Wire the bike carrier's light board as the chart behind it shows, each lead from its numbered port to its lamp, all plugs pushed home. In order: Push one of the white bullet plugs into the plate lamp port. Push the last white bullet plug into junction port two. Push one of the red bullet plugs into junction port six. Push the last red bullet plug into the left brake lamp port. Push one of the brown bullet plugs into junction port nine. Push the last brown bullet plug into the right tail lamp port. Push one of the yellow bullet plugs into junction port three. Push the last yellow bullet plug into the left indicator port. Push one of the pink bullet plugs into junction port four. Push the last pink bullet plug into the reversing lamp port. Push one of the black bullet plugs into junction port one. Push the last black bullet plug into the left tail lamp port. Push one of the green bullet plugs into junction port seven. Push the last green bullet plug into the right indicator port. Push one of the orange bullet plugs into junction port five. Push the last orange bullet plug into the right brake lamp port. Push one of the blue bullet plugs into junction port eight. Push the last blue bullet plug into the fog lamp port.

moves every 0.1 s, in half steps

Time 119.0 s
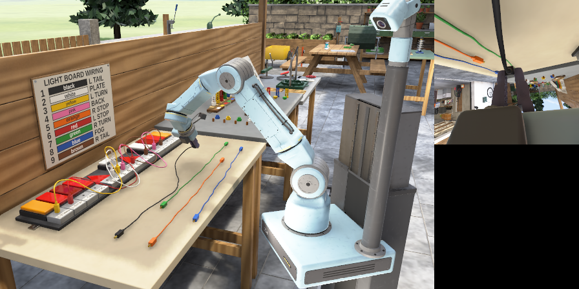C520 R474640626532584545419499559012e514557560

R432468432471538523500
R432472432473536525500
R430476431475536526500
R430478431478536528500
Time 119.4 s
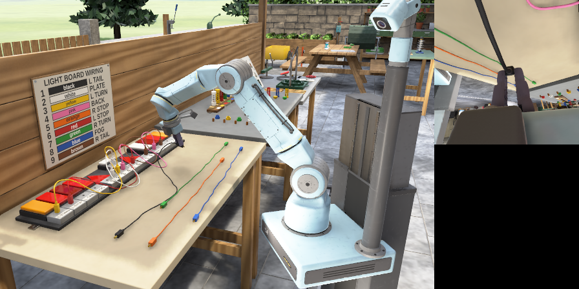C520 R459633611523595519438500578012e513557561

R426480430480538531500
R426480430482538531500
R424484430483538533500
R426488432485536534500
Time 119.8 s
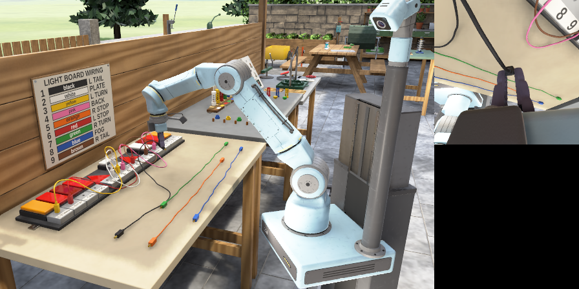C520 R443629595502600501462500593012e512558560

R426488432489536535500
R422492432491536535500
R421494434493536537500
R423498436497538538500
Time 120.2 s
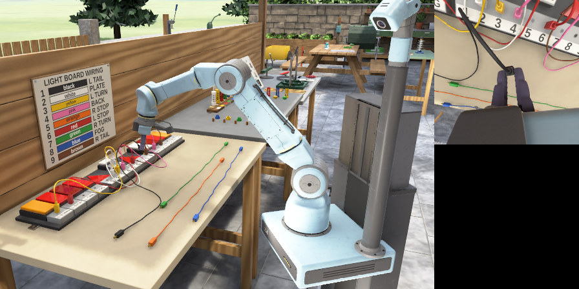C520 R427627580476597497489500599012e512557554

R425500436499538536500
R422502438503536537500
R424508442505536538500
R427520447507536536500
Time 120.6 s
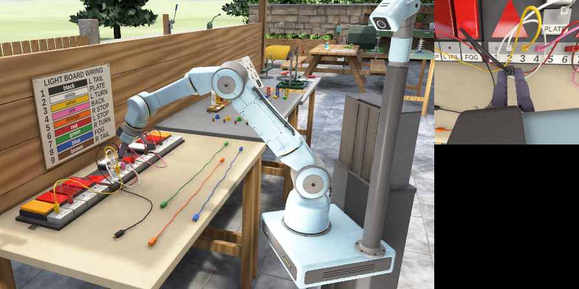C520 R410628567451587508516500599012e510557543

R433532456508534534500
R447544471509526526500
R465550489507516518500
R480542498504508509500
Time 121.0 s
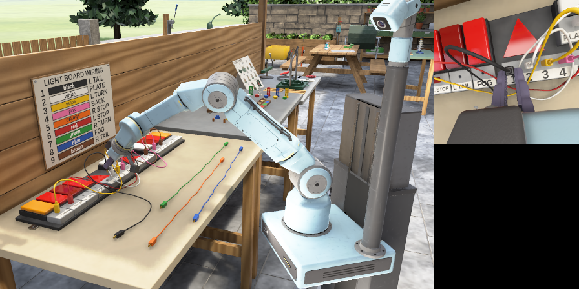C520 R400638562440577521533500594012e502564531

R491526502
R498512502
R500506502500500500500
R500500500
hold
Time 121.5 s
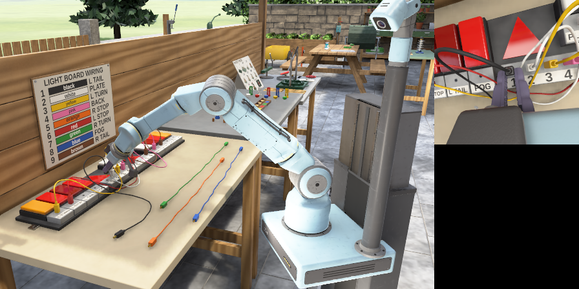C520 R399640562439577521534500594012e501566530

R500502500
R500510500502500502500
R500518500
R500520500502500502500
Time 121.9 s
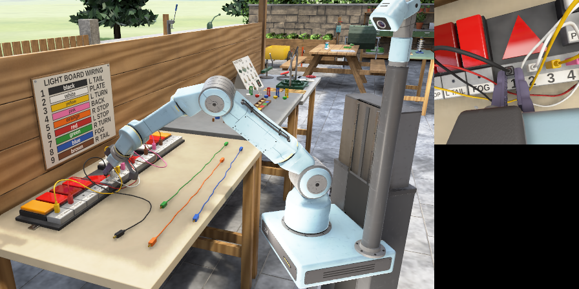C520 R399643562438576522533500594012e500566530

R502518502502500502500
R502520500
R500524500
R500530500
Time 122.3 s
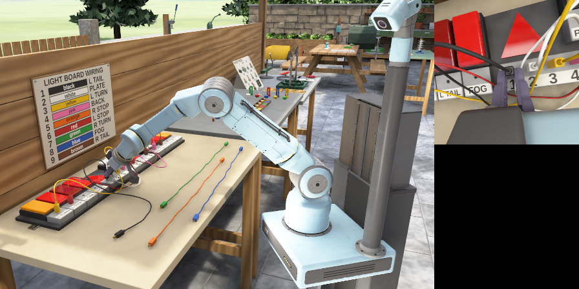C520 R400646562437574523533500594012e499567530

R498536500
R500526500
R500520500
R500510500
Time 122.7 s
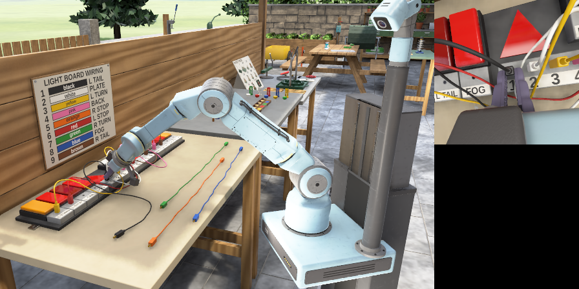C520 R399647562436574523533500594012e499568530

R500500500
R500498500
hold
hold
R500498500500500500510
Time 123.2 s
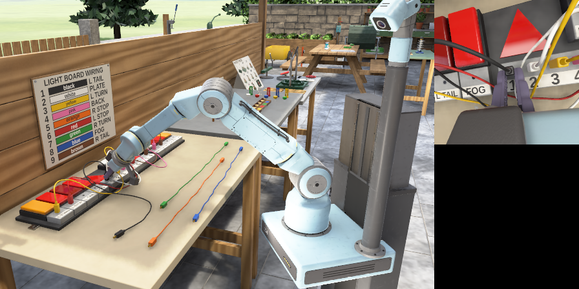C520 R399647562438575522533500594012e499568530

R500498500500500500507
hold
hold
R502498498
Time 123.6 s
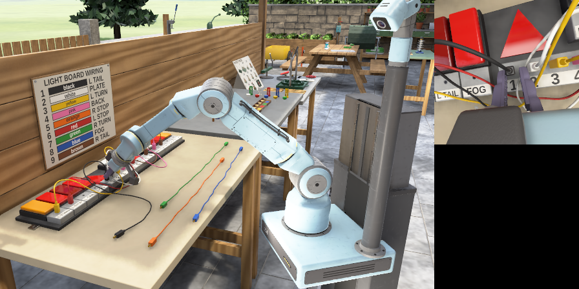C520 R399646562438575522533500594019e499568530

R503494494
R508486491
R514480492
R522464492498504498500
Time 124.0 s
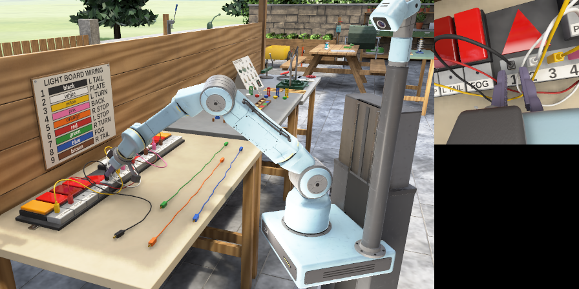C520 R402643561438575522534500594019e501566529

R531448490497510493500
R533440486493518484500
R533440488489528475500
R532442484485536471503
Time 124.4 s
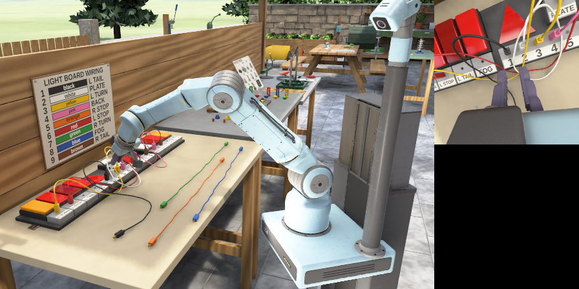C520 R409630558453584526549500587019e506561522

R533450476481540470500
R534462464477542471500
R534478452475542473500
R536492442473542472500
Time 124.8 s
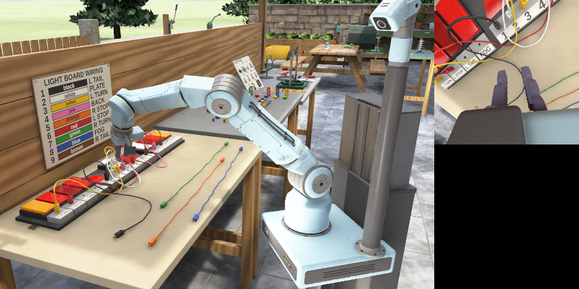C520 R417623549480596521573500568022e505563517

R533504437472542474500
R531512435470540478500
R530516430467542481500
R528516432467542483500
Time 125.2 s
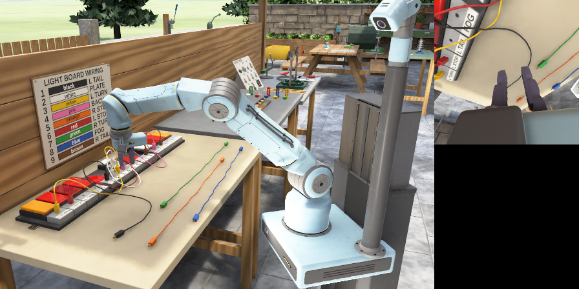C520 R424625536499600502590500543022e503566516

R528518430464542485500
R526520432462542488500
R526518432461542492500e513492488
R524516431462540495500
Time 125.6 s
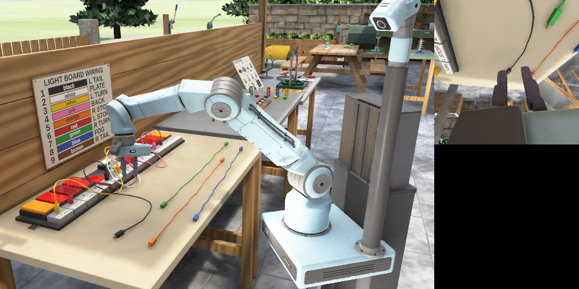C520 R430629521503597474599500513022e505565514

R523516433464540497500
R521518437463540501500
R519522436463540503500
R514528440462542507500
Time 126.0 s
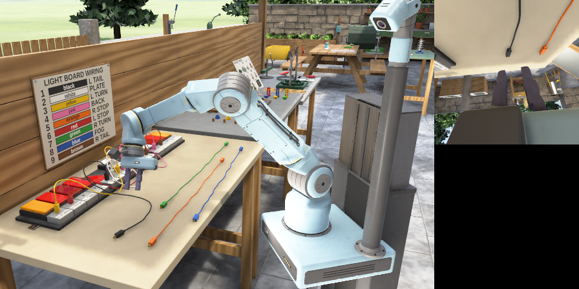C520 R434633507491586449599500483022e511561511

R508532447464540509500
R505542454465540512500
R497550465469538514500
R492550478475530511500
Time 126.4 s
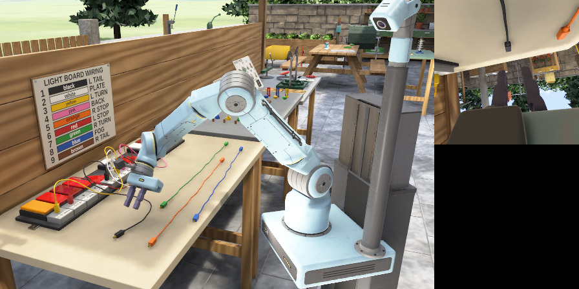C520 R435643497468569435589500455022e513560508

R492542488484520509500
R495526495491512506500
R498510498
hold
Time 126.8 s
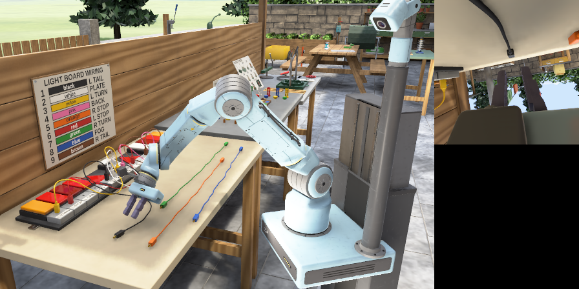C520 R434647496461564434586500449022e511562507

hold
hold
R495508493
R491516484
R487524475500498500500
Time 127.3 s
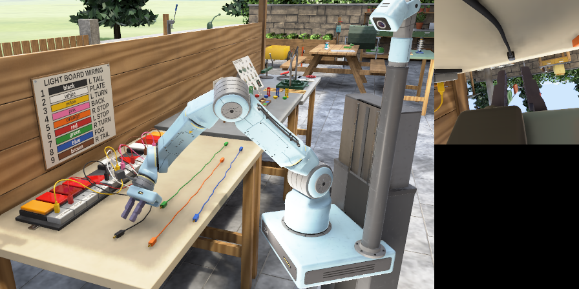C520 R432650494461564434586500449022e510563506

R483528472
R481528472
R487524475
R491516482e492518480
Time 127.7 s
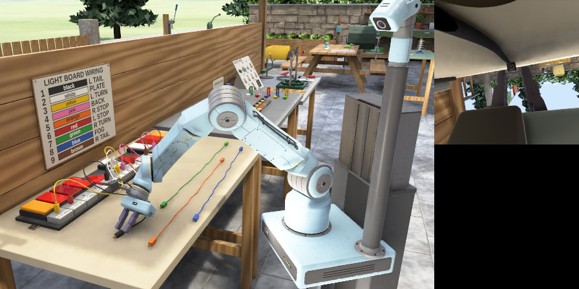C520 R429655488461564434586500449022e506569502

R494510491502500500478
R499504494
R505500497
hold
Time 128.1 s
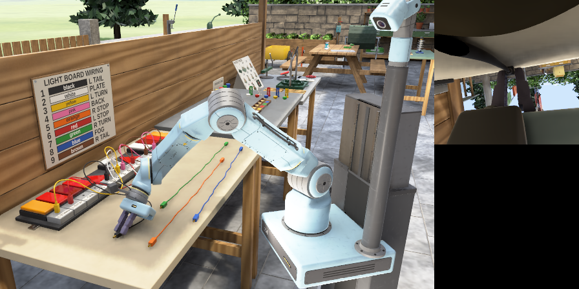C520 R429656487461564434586500449012e506570500

hold
hold
hold
hold
R500488500503494496500
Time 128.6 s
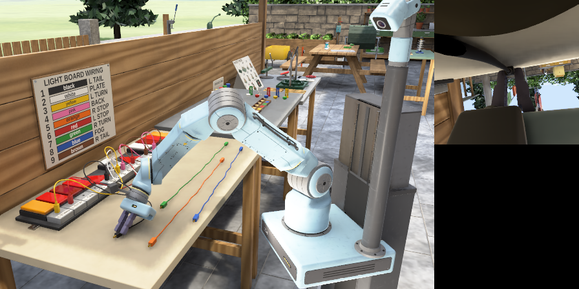C520 R429656487461564434586500449012e506570500

R502472500509488496500
R502458502518478491500
R499452506525468489500
R493450515529462487500
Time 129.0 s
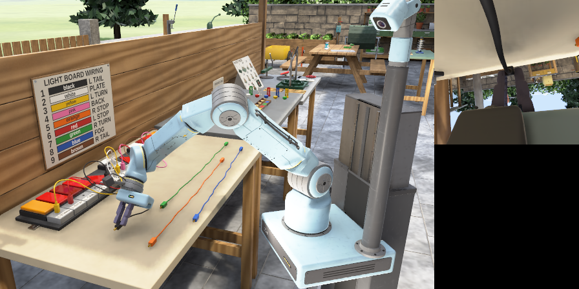C520 R429648488476574438593501464012e508567502

R489456522531460490500
R482460529534458492500
R479464537536460495500
R476466538535460497500
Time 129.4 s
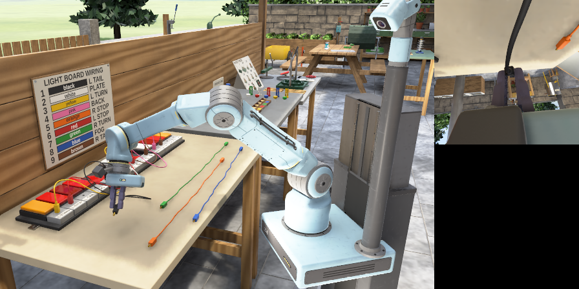C520 R426639494496589454600501494012e504569505

R473470542537460499500
R475474542534460503500
R477474542534458505500
R477474546535458509500
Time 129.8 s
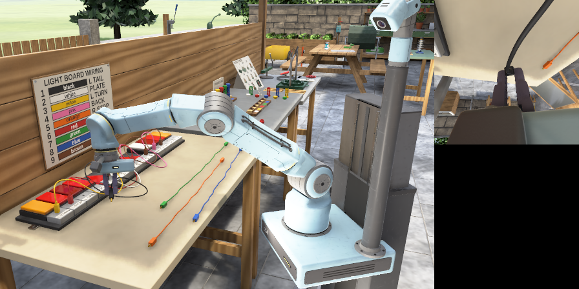C520 R420632503505598479597500524012e499575508

R479480547535460511500
R476480548532460512500
R472484550531460516500
R466488548531460518500
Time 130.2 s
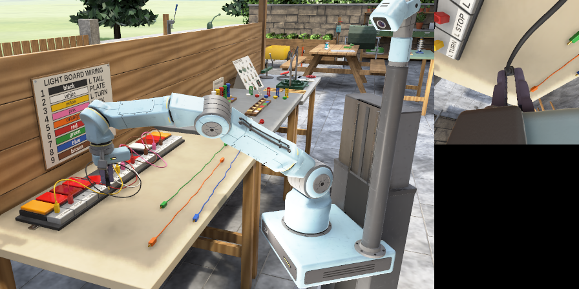C520 R415628514497600504585500552012e497576508

R459490545529458520500
R448496545526458523500
R443502544524460525500
R441506539523460527500e500502498
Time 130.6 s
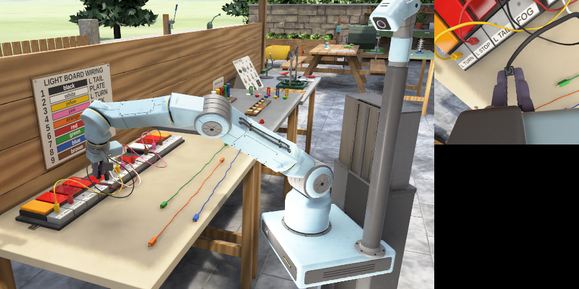C520 R404627523477595520565500576012e497576509

R444514538521460529500
R449524531517460530500
R456532528514460531500
R466542518511466529500
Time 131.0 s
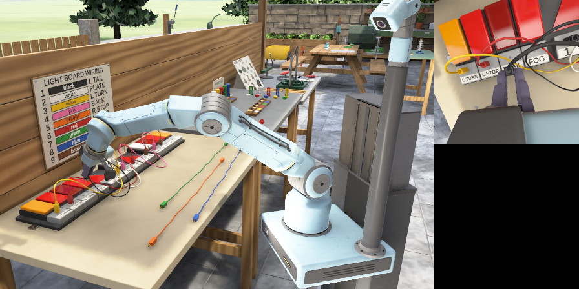C520 R393632530450584521539500592012e497575510

R478546510508474524500
R487540506505484515500
R493526503501492506500
R498512500500498502500
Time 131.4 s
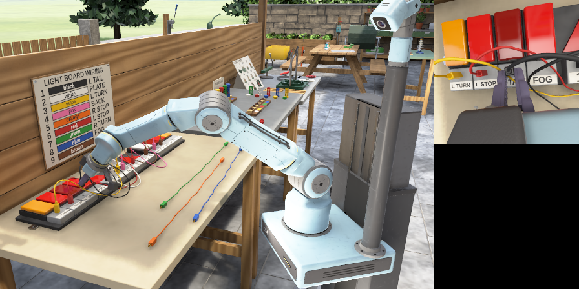C520 R389639532438577517526499597012e497574513

hold
hold
hold
R500510500500500502500
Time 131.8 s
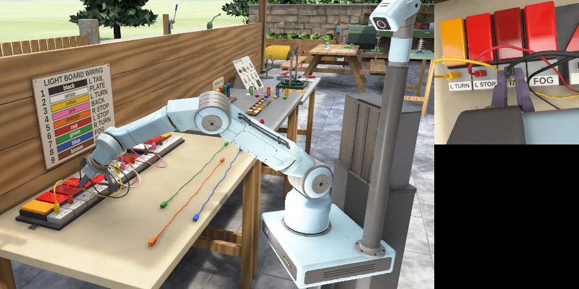C520 R389640532438577517526500597012e497575513

R500520500501502504500
R500524500
R502520500
R502522500
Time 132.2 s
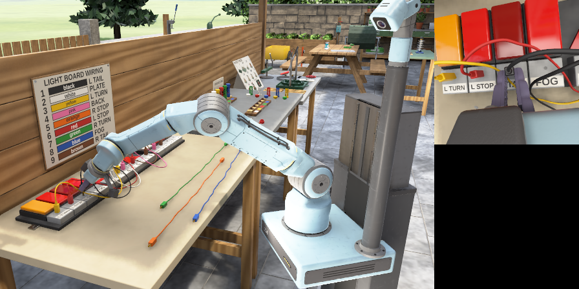C520 R389644532437575518527500596012e496576512

R500524500
R500530500
R500532500
R500532500
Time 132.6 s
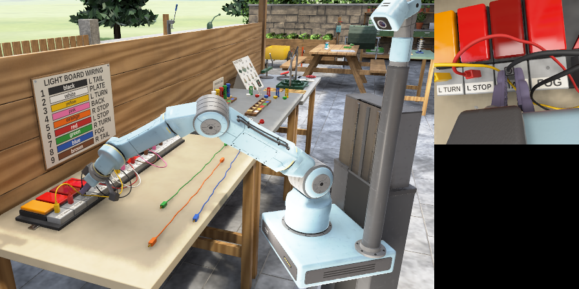C520 R389647532435574518526500596012e495577512

R500522500
R500512500499500496500
R500502500
R500500500
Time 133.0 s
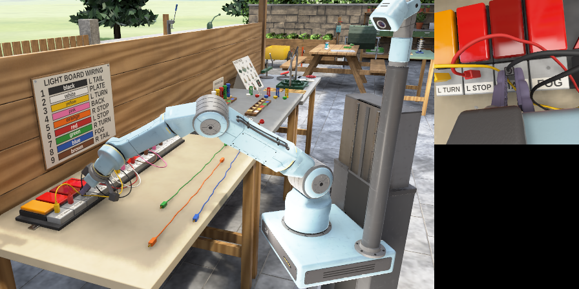C520 R389647532436575518526500596012e495577512

hold
hold
R500500500500500500510
R500500500500500500507
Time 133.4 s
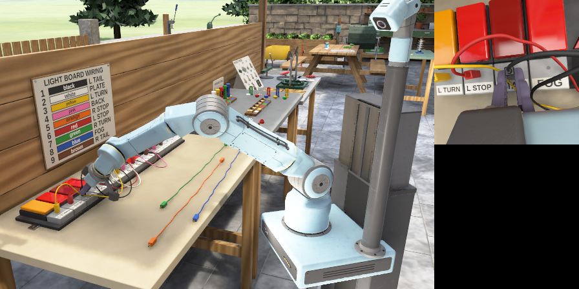C520 R389647532436575517526500596014e495577512

hold
hold
R502496498
R505492495
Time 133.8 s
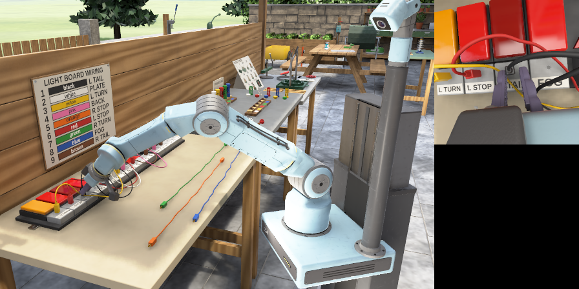C520 R389647531436575517526500596019e496577512

R509486494
R514480492
R520468492498502498500
R528452491497508493500
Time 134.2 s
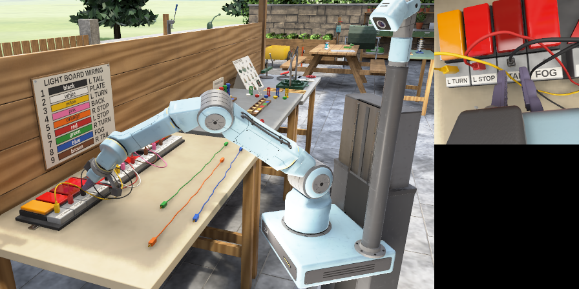C520 R393641530438576518528500596019e499573511

R534440492495516485500
R534438492490524476500
R538444495487532471503
R543450500484538468500
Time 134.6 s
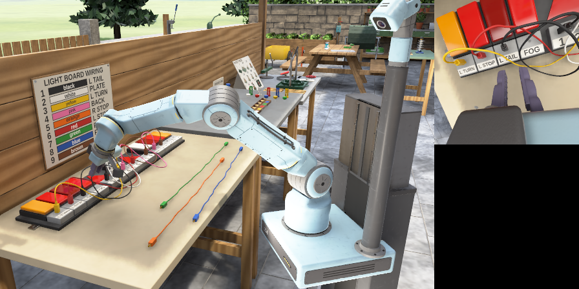C520 R401628529456587522546501589021e503569508

R550462504482540468500
R559476512478538467500
R564490515475538471500
R568502519475538473500
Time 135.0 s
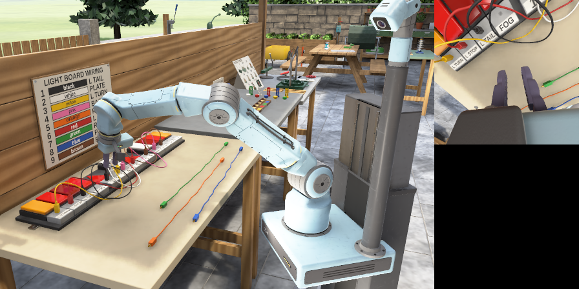C520 R414624531482597516569501572022e503568510

R570510518473538472500
R569514520468538475500
R567516521468540477500
R566516519467538479500
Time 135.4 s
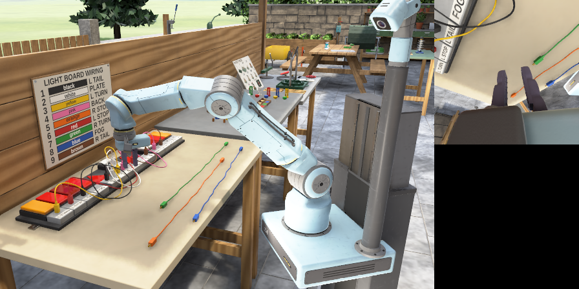C520 R428626536502600496587501549022e505564516

R566518517465538483500e515480527
R566516519464538485500
R562516518464538487500
R560516518463538491500
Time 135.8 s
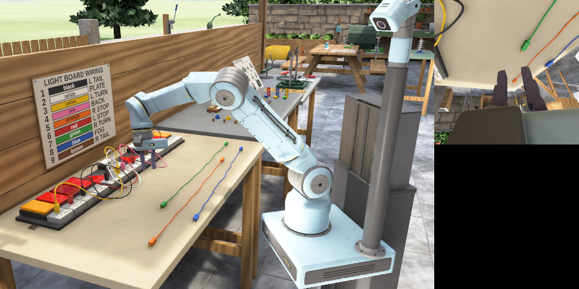C520 R442630540507594468597501523022e509559523

R558518515462538495500
R556520515464538497500
R550526514464538499500
R543534508463538501500
